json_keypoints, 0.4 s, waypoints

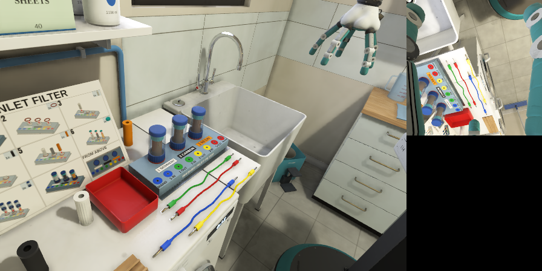R 449 -69 436, 0 0 -100, 0 100 0, 158, tips 0 -90 147, 85 -28 147, 53 73 147, -53 73 147, -85 -28 147. Base. Camera 603 774 599, 23 -79 -57, -92 -36 14
{"arm": {"points": [448.8, -69.3, 556.3, 449.1, -158.2, 436.2, 449.1, 19.9, 436.5], "thumb": [0.0, -89.8, 146.7], "index": [85.5, -27.9, 146.7], "middle": [52.8, 72.8, 146.7], "ring": [-52.8, 72.8, 146.7], "little": [-85.5, -27.9, 146.7]}, "base": [0.0, 0.0, 0.000]}

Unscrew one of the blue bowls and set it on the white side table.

{"arm": {"points": [450.9, -66.8, 556.2, 450.8, -155.9, 436.3, 450.8, 22.2, 436.1]}, "base": [63.0, 48.7, 0.000]}
